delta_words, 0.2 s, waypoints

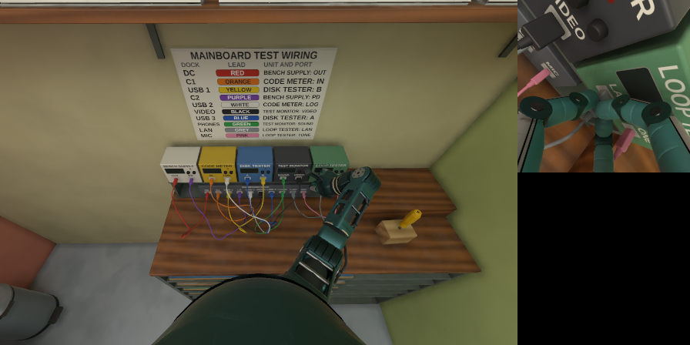R 248 651 507, 2 68 73, 87 -37 32, 4, tips 0 -15 152, 0 0 145, -13 7 152. Base. Head 0 50. Camera 814, 0 77 64, 100 0 0

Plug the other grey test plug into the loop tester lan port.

R right 1 away 3 tipaway 0 close 2t500499500i501500500m499500500 B500500500 E499496
